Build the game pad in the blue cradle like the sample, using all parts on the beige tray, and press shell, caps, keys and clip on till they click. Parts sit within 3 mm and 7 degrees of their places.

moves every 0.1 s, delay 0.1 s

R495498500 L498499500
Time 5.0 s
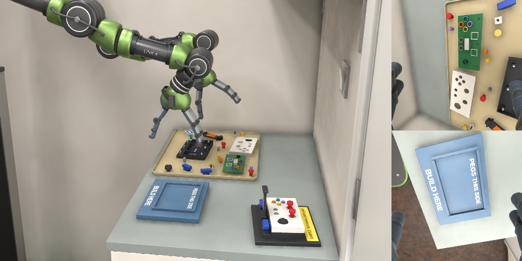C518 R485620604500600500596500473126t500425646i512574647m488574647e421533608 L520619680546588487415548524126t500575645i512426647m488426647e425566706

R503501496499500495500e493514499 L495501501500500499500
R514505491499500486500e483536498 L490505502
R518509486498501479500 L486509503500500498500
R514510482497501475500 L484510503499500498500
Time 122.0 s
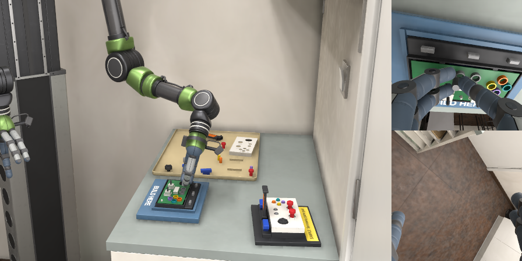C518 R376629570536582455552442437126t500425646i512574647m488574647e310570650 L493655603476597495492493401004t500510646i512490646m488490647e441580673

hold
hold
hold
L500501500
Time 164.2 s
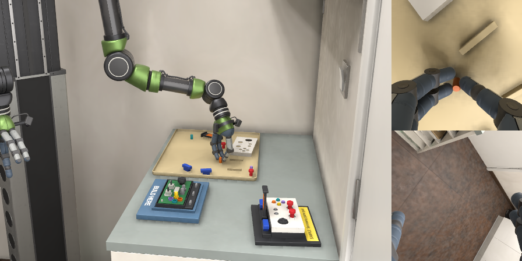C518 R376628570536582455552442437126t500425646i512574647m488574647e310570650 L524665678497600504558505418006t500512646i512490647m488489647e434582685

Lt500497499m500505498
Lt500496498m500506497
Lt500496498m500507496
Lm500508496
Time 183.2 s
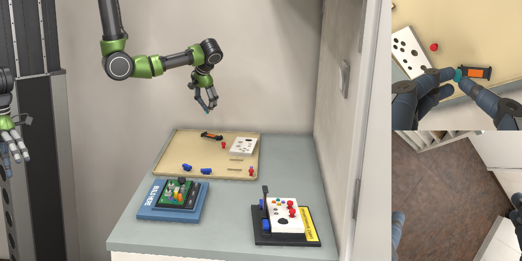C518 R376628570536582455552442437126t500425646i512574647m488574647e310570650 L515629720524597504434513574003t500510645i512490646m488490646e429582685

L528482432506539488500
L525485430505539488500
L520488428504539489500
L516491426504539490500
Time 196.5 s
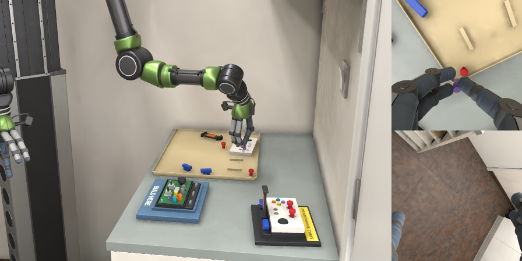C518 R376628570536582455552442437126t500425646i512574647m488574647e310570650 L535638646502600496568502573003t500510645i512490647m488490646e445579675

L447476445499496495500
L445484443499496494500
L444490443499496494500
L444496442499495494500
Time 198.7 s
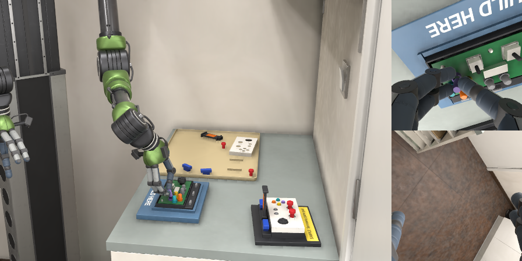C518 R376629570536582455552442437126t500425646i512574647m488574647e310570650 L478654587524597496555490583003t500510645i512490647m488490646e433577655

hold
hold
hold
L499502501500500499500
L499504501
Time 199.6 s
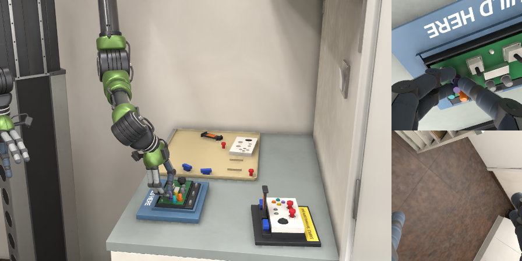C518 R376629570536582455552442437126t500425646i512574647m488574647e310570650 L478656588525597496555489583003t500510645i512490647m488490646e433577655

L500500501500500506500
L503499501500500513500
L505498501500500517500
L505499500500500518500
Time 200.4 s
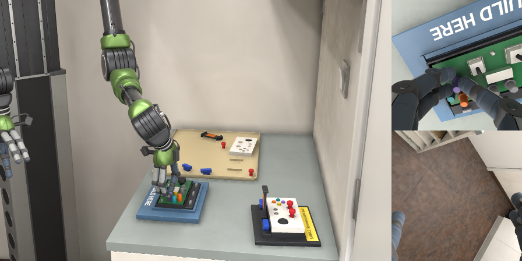C518 R376629570536582455552442437126t500425646i512574647m488574647e310570651 L480656587500600496556503583003t500510645i512490647m488490646e439575652

hold
hold
Lt500500501m500501500
Lt500500501m500501500
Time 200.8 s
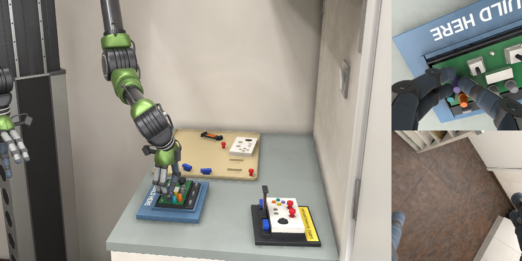C518 R376628570536582455552442437126t500425646i512574647m488574647e310570651 L480656588500600496556503583003t500510645i512490647m488490646e439575652

Lt500501500i500499500m500499500
Lt500502499i500497500m500498500
Lt500503499i500496500m500497500
hold
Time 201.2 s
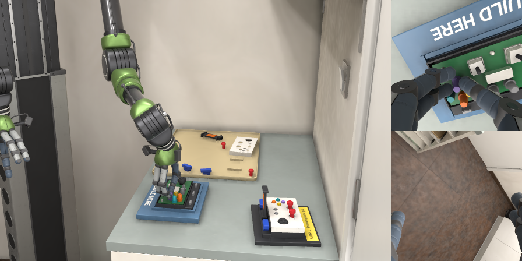C518 R376628570536582455552442437126t500425646i512574647m488574647e310570651 L480656587500600496556503583007t500512645i512489647m488488647e439575652

Li500497500
hold
Lt500501501
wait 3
L499498501
L499495501
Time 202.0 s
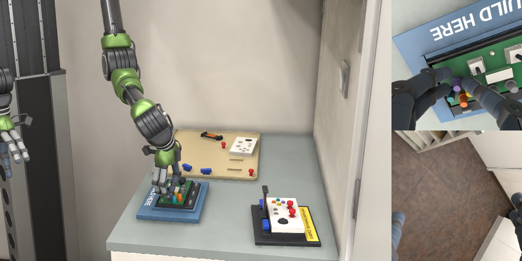C518 R376628570536582455552442437126t500425646i512574647m488574647e310570651 L480656588500600496556503583013t500515646i512485647m488486647e439575652

L499492501
L500485501
L500481501
L500483501
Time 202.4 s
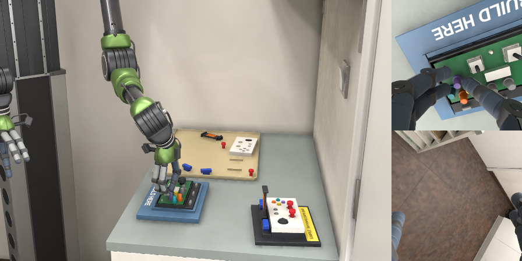C518 R376628570536582455552442437126t500425646i512574647m488574647e310570651 L479653588500600496556503583013t500515646i512485647m488486647e438576653

hold
hold
hold
hold
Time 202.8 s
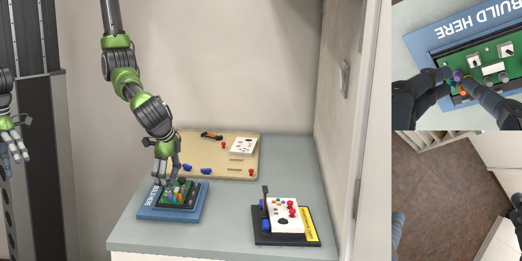C518 R376628570536582455552442437126t500425646i512574647m488574647e310570650 L479650588500600496556503583013t500515646i512485647m488486647e438576653

L504495510498492499500t500507500i500494500m500493500
L509491521495482497500
L513490531492472496500
L516492536490465496500
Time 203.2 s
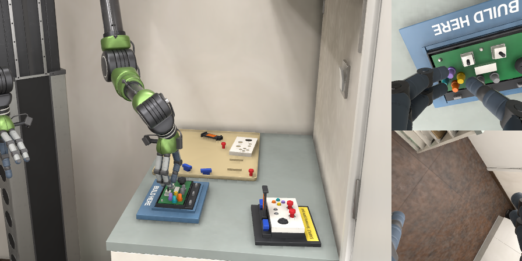C518 R376629570536582455552442437126t500425646i512574647m488574647e310570651 L482647593503600492541506591024t500521646i512480647m488480647e437578659

L517494539488461496500
L518495540487458496500
L517496540486457497500
L518497540486457497500
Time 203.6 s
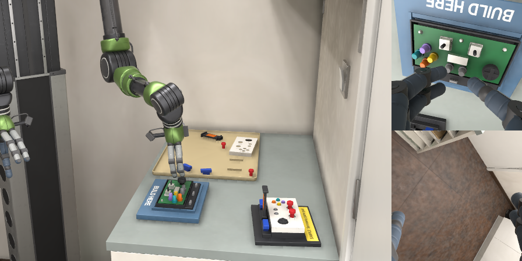C518 R376628570536582455552442437126t500425646i512574647m488574647e310570650 L489646606514597481495520598026t500522646i512480647m488479647e434581671

L517498540486457498500
L518498540485457498500
L518498540485457499500
L518498540485458500500
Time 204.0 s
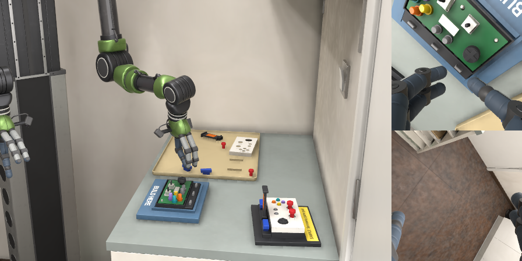C518 R376628570536582455552442437126t500425646i512574647m488574647e310570650 L496645619528593474449537578026t500522646i512479647m488479647e429582681

L517499540485458500500
L517500539484458501500
L518500539484457501500
L519499539484457502500
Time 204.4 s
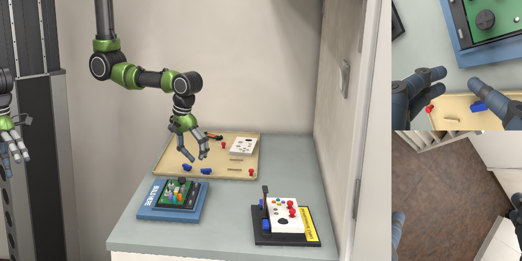C518 R376628570536582455552442437126t500425646i512574647m488574647e310570650 L503645632540588475419547535026t500522646i512479647m488479647e422582687

L519500540484457502500
L519500540484458503500
L519500540485458504500
L519500540485458504500
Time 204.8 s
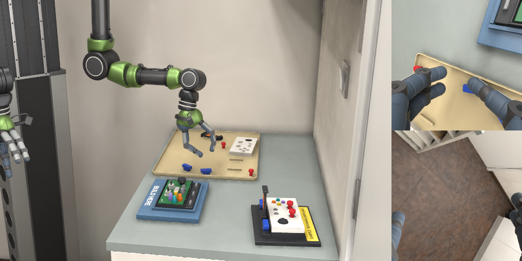C518 R376628570536582455552442437126t500425646i512574647m488574647e310570650 L510645646548586481412545482026t500522646i512479647m488479647e417582687

L519501539485458505500
L519501539485458505500
L520501539485458506500
L520501539485458506500
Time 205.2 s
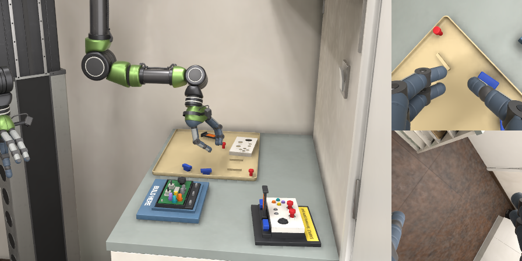C518 R376628570536582455552442437126t500425646i512574647m488574647e310570650 L517645660549587490432531434026t500522646i512479647m488479647e416582686

L520501539486457507500
L519502539486457508500
L520502539487458509500
L520502539487458509500
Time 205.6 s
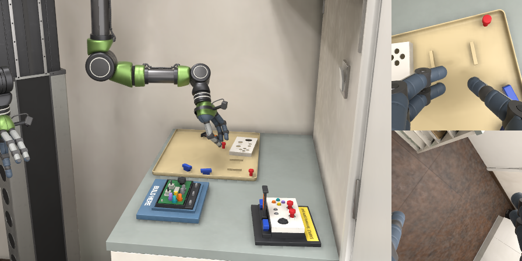C518 R376628570536582455552442437126t500425646i512574647m488574647e310570650 L524646673543590499472512405026t500522646i512479647m488479647e420582684

L520502539488458509500
L520503538488457509500
L520503538489457510500
L520504538489457510500
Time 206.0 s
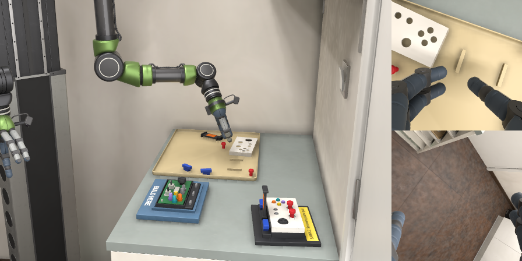C518 R376628570536582455552442437126t500425646i512574647m488574647e310570650 L531647687531595504522497402026t500522646i512479647m488479647e426582685

L520505538490457511500
L520505538491457511500
L520506538492457511500
L520507538493458511500
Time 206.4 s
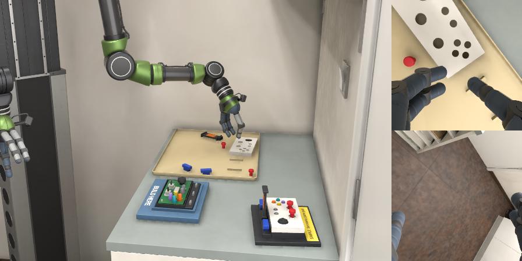C518 R376628570536582455552442437126t500425646i512574647m488574647e310570650 L538650700515599505568494427026t500522646i512479647m488479647e436581688

L519509537494460511500
L518511535496463511500
L515515529497470509500
L511517522498478506500
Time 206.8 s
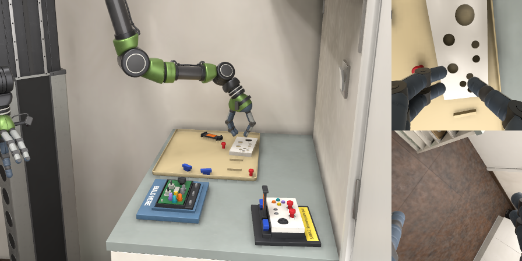C518 R376628570536582455552442437126t500425646i512574647m488574647e310570650 L545654712500600502593501463026t500522646i512479647m488479647e448579692

L506513513499487503500
hold
hold
hold
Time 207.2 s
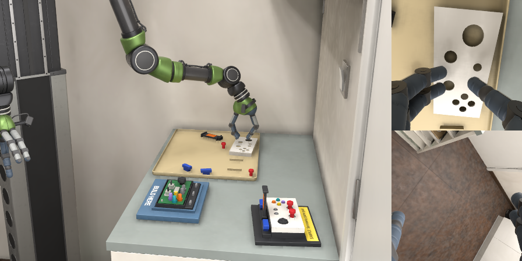C518 R377628570536582455552442437126t500425646i512574647m488574647e310570650 L546657716496600501597504474026t500522646i512479647m488479647e452578694

hold
hold
hold
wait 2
L498506499
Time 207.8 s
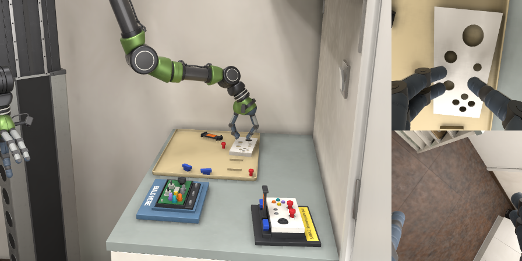C518 R376628570536582455552442437126t500425646i512574647m488574647e310570650 L546657715497600501597504474026t500522646i512479647m488479647e452578693

L498512499
L498515499
L499513500500499501500
L499509500
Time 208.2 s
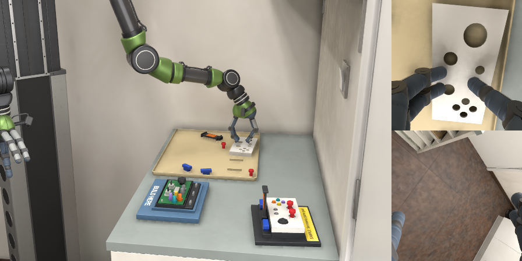C518 R376628570536582455552442437126t500425646i512574647m488574647e310570650 L546662715496600501597504474026t500522646i512479647m488479647e453577694

L499506500500500500500
hold
L497503500t500501500
L495503504
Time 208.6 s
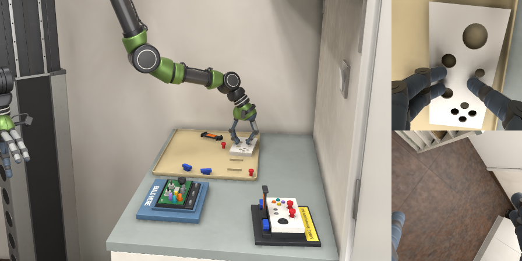C518 R376628570536582455552442437126t500425646i512574647m488574647e310570650 L546663715497600501597503474025t500521645i512479647m488479647e454577694

L492503508
L490503512
L489503513
L491502510
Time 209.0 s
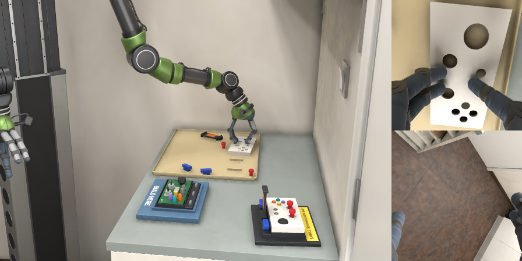C518 R376628570536582455552442437126t500425646i512574647m488574647e310570650 L544663718497600501597503474026t500522645i512479647m488479647e453577695

hold
L496498502
L497493501
L498483501
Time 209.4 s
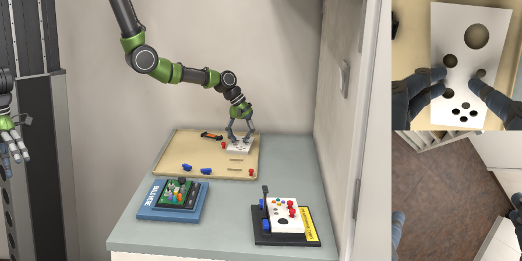C518 R376628570536582455552442437126t500425646i512574647m488574647e310570650 L543662720496600501597504474026t500523645i512479647m488479647e452578695

L499475501
L498479500
hold
hold
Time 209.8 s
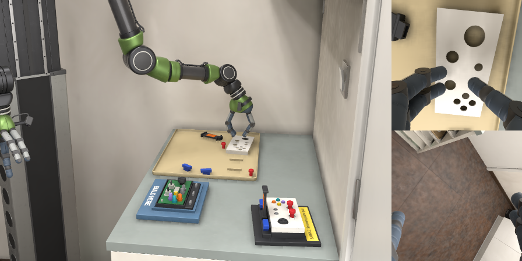C518 R376628570536582455552442437126t500425646i512574647m488574647e310570650 L543656720496600501597504475026t500522645i512479647m488479647e450578694

hold
hold
L500500500t500508500i500492500m500492500
L500500500t500516500i500483500m500484500
Lt500523500i500476500m500476500
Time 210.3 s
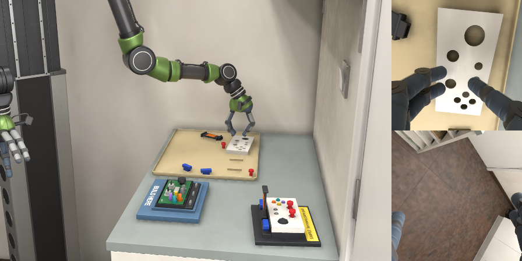C518 R376628570536582455552442437126t500425646i512574647m488574647e310570650 L543656720496600501597504474033t500526646i512476647m488476647e450578694

L500499499t500526500i500473500m500473500
L500500499t500521500i500478499m500478499
L501500499500500499500
hold
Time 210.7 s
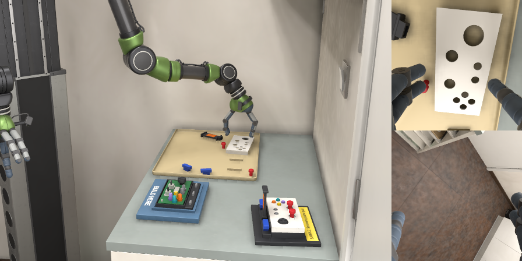C518 R376628570536582455552442437126t500425646i512574647m488574647e310570650 L543656720496600501597504474088t500553646i512448647m488448647e450578694

hold
L500500499
hold
hold
L500499500500500499500
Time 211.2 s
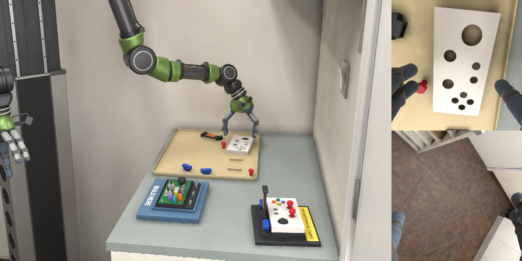C518 R376628570536582455552442437126t500425646i512574647m488574647e310570650 L544656719497600501597503474095t500557646i512444646m488445646e450578694

L500500500
L500500499
L500500499
hold
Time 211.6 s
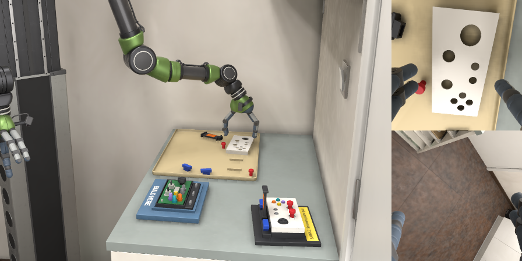C518 R376628570536582455552442437126t500425646i512574647m488574647e310570650 L544657719498600501597502474095t500557646i512444646m488445646e450578694

L500500499
L500500499
L500500499500500499500
hold
L500499500
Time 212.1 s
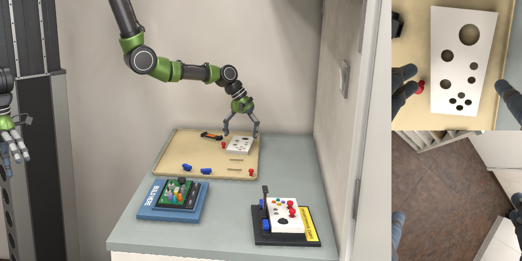C518 R376628570536582455552442437126t500425646i512574647m488574647e310570650 L545657719498600501597502474095t500557646i512444646m488445646e450578694

L500499500
hold
hold
L499507499
L499514499
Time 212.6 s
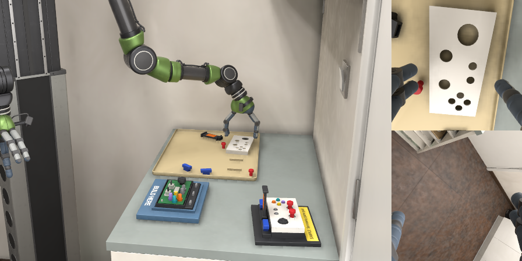C518 R376628570536582455552442437126t500425646i512574647m488574647e310570650 L545657719498600501597502474095t500557646i512444646m488445646e451578694

L499519500
L499519500
L499516500
L499512500
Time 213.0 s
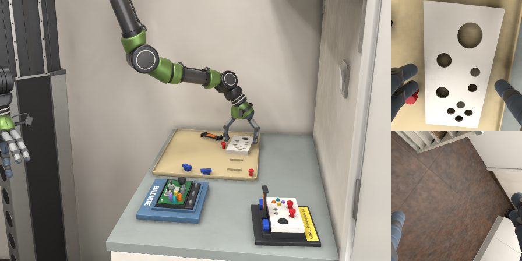C518 R376628570536582455552442437126t500425646i512574647m488574647e310570650 L545664719498600501597502474095t500557646i512444646m488445646e453577695

hold
hold
L499500500
hold
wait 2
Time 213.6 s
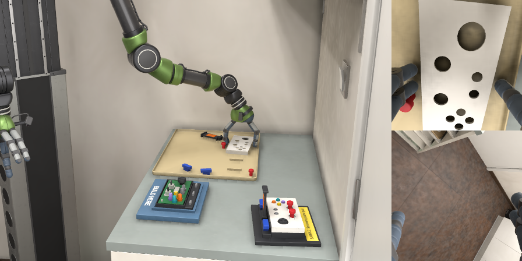C518 R376628570536582455552442437126t500425646i512574647m488574647e310570650 L545666719498600501597502474095t500557646i512444646m488445646e454577695

Lt500493500i500505500m500506500
Lt500491500
Lt500496500i500506500
Lt500496499i500506500m500506500
Lt500500499i500501500m500501500
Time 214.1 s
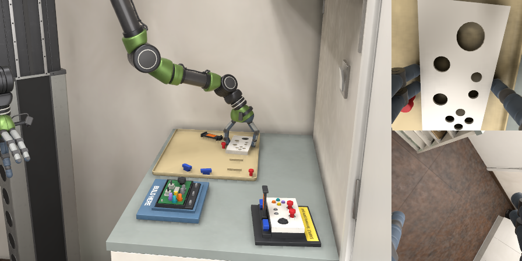C518 R376628570536582455552442437126t500425646i512574647m488574647e310570650 L545666719498600501597502474084t500551646i512450646m488450646e454577695

Lt500485499i500511500m500511500
Lt500470496i500521499m500521499
Lt500466495i500525498m500526498
L499492500t500474497i500521499m500522499
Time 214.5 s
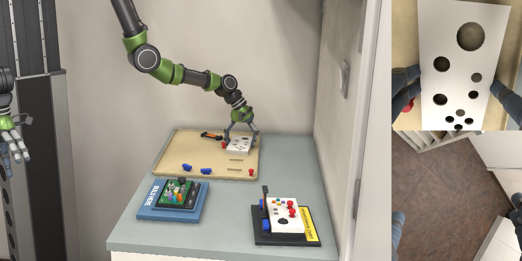C518 R376628570536582455552442437126t500425646i512574647m488574647e310570650 L545666719498600501597502474079t500547645i512451646m488451646e454577695

L499481500t500477498i500519499m500520499
L500470499502503499500t500482499i500516500m500516500
L500462497505508499500t500485500i500513500m500514500
L503460493511517499500t500487500i500512500m500513500
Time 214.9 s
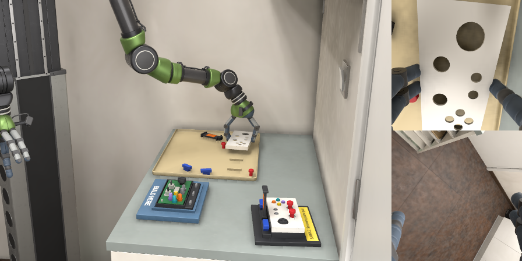C518 R377628570536582455552442437126t500425646i512574647m488574647e310570650 L545658719499600503596501471080t500548645i512451646m488451646e451578694

L506463490517525499500t500487500m500512500
L510467487521532499500m500513500
L513471485524536498500t500484499i500513500m500514500
L515474482524537498500t500483499i500514500
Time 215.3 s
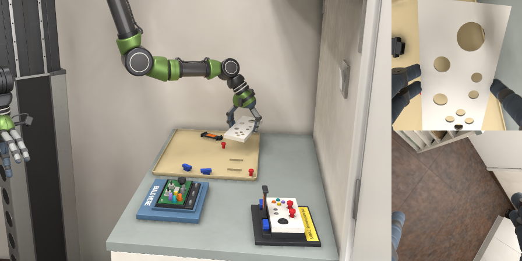C518 R376628570536582455552442437126t500425646i512574647m488574647e310570650 L548646716506597525581510442080t500548645i512451647m488451647e448579691

L517476480524538497500
L519476477524538497500
L519476474524539497500
L519477470523539496500
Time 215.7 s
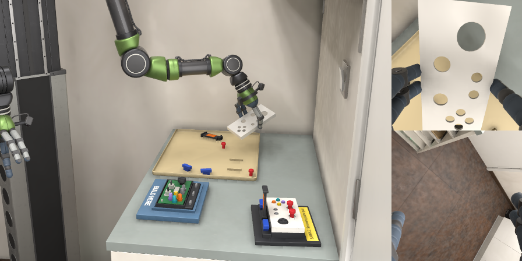C518 R376628570536582455552442437126t500425646i512574647m488574647e310570650 L555638708526585545548529417080t500548645i512451647m488451647e447579687

L519477466523539496500
L518478462523539496500
L517478458523540496500
L516480455522540495500
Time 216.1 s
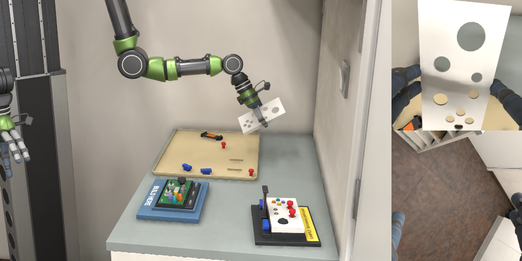C518 R376628570536582455552442437126t500425646i512574647m488574647e310570650 L563630696553570548509552415080t500548645i512451647m488451647e445580685

L514480452521540495500
L511481448521540495500
L508482445522540495500
L504484443522540495500
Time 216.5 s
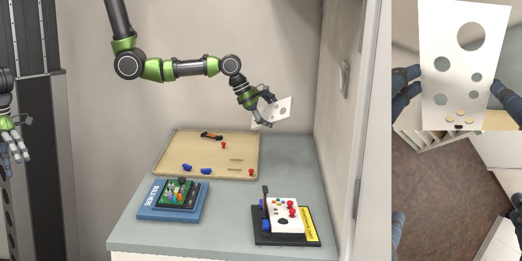C518 R376628570536582455552442437126t500425646i512574647m488574647e310570650 L568623678577555533476572435080t500548645i512451647m488451647e443580682

L500486441521540495500
L496488439521540495500
L493489438521541495500
L488491437521541495500
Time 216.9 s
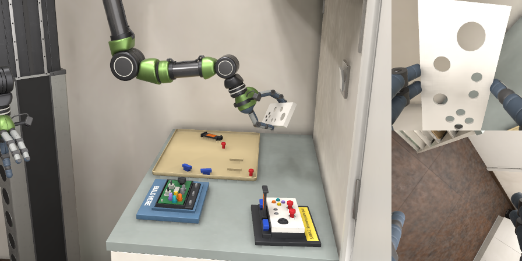C518 R376628570536582455552442437126t500425646i512574647m488574647e310570650 L567619656589545505458587472080t500548645i512451647m488451647e441581680

L484493437521541495500
L479496438521540495500
L475498440521540495500
L470501442521540495500
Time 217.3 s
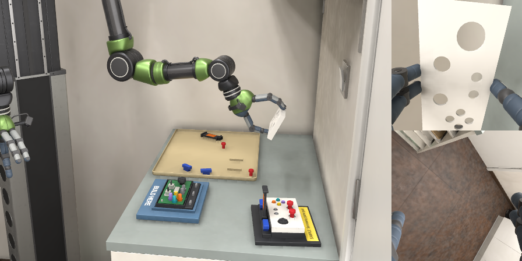C518 R376628570536582455552442437126t500425646i512574647m488574647e310570650 L561617634587542473461591515080t500548645i512451647m488451647e439581679

L467503444521541495500
L463505447521541495500
L460506450521541495500
L457508454521540495500
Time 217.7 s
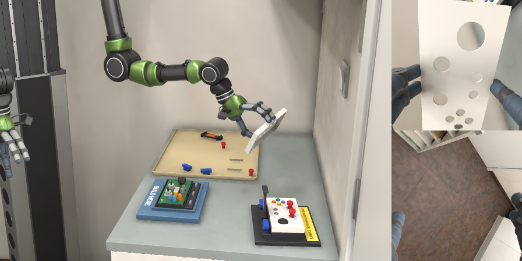C518 R376628570536582455552442437126t500425646i512574647m488574647e310570650 L548619614569548446483584552080t500548645i512451647m488451647e437581678

L455510458521540494500
L453512462521540494500
L451514467521541494500
L450515472522540495500
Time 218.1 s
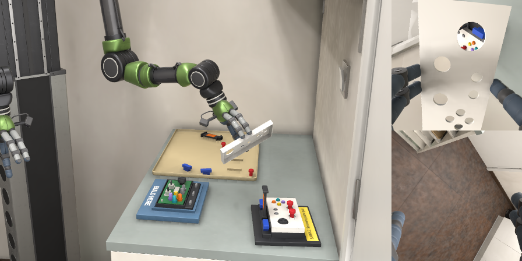C518 R376628570536582455552442437126t500425646i512574647m488574647e310570650 L532623600543559432520567571080t500548645i512451647m488451647e435581677

L450516477522540495500
L451517482522540494500
L452518487522540494500
L453519492523539493500
